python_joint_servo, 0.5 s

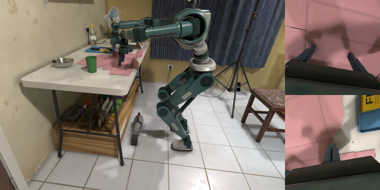R joints 84 13 -90 44 86 -80 28, 639 -140 790, 9 2 -100, 5 -100 -2, 3. L joints 82 19 -96 82 75 -77 67, 524 55 756, 15 0 -99, 3 -100 0, 104. Torso joints 279. Base. Camera 203 1324 1153, 10 -88 -47, -99 -13 4
right.servo_j([1.472, 0.231, -1.574, 0.765, 1.497, -1.396, 0.490])
right.gripper.move(0.003)
left.servo_j([1.431, 0.334, -1.667, 1.437, 1.317, -1.352, 1.174])
left.gripper.move(0.104)
torso.move(0.279)
base.move(0.000, 0.000, 0.000)

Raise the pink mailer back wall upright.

right.servo_j([1.484, 0.249, -1.571, 0.802, 1.502, -1.431, 0.513])
right.gripper.move(0.005)
left.servo_j([1.412, 0.335, -1.677, 1.430, 1.314, -1.335, 1.162])
